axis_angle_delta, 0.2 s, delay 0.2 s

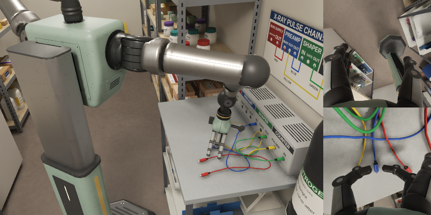R 316 -454 30, -8 6 -99, -99 -12 8, 22, tips 0 -21 129, 23 103 129, 0 19 131, -23 102 129. L 372 357 327, 0 0 -100, 0 -100 0, 126, tips 0 76 145, 23 -74 147, 0 -74 147, -23 -74 147. Camera -592 -688 819, 73 42 -54, 47 -88 -4

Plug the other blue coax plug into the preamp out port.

right position: 0.1 -0.2 -3.0; rotation: -0.36 -0.67 0.65 0.5; gripper: 2.2; thumb: 0.0 0.0 0.0; index: 0.0 0.0 0.0; middle: 0.0 0.0 0.0; ring: 0.0 -0.1 0.0
left position: 0.1 0.0 0.0; rotation: -0.96 0.19 -0.22 0.1
